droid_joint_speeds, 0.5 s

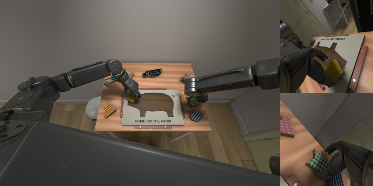R joints 96 26 -142 103 61 -73 156, 477 -241 44, 0 0 -100, 39 -92 0, 66, tips 13 0 104, 20 78 105, 5 78 105, -8 34 55, -18 33 51. L joints 46 46 -67 98 94 -67 -69, 419 126 58, 0 0 -100, 30 96 0, 66, tips 13 0 105, 20 -79 105, 6 -79 105, -8 -34 55, -18 -33 50. Torso joints 757. Base. Head 12 60. Camera 119 14 631, 49 10 -87, 21 -98 0

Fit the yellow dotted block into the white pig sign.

[0.00, 0.00, 0.00, 0.00, 0.00, 0.00, 0.00, 0.19, 0.000, 0.000, 0.000, 0.000, 0.000, 0.000, 0.000, 0.000, 0.000, 0.000, 0.000, 0.000, 0.000, 0.000, 0.000, -0.06, -0.06, -0.02, -0.12, -0.03, 0.05, -0.10, 0.18, 0.000, 0.000, 0.000, 0.000, 0.000, 0.000, 0.000, 0.000, 0.000, 0.000, 0.000, 0.000, 0.000, 0.000, 0.000, 0.000, 0.000, 0.000, 0.000, 0.00, 0.00]
